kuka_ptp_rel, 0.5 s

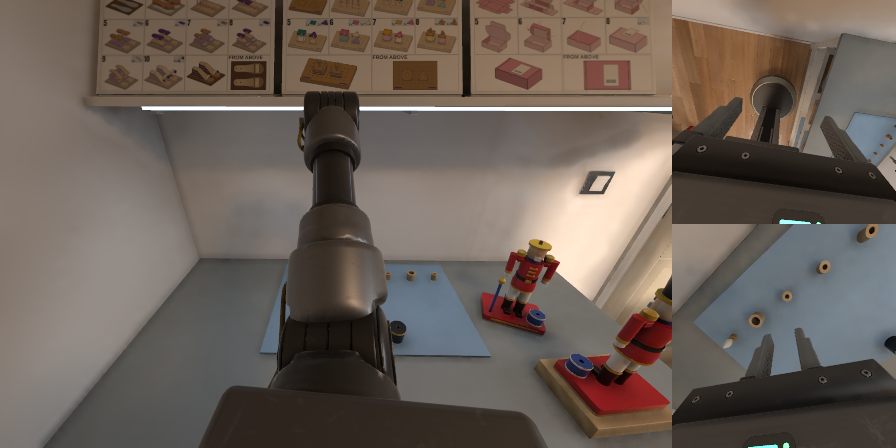R joints -10 125 -77 87 -3 34 25, 129 -810 146, -2 -6 -100, -94 34 0, 31. L joints 160 -12 -137 77 -27 79 -163, 457 -24 504, 0 0 -100, 0 -100 0, 110. Torso joints 712. Base. Head -85 28. Camera 58 -91 636, 8 -88 -47, -100 -9 0

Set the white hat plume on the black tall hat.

R: PTP_REL {A1 -20.28, A2 -5.97, A3 26.99, A4 -17.26, A5 -5.97, A6 9.57, A7 -1.57}
L: PTP_REL {A1 0.05, A2 0.12, A3 0.02, A4 0.15, A5 0.00, A6 -0.08, A7 -0.01}
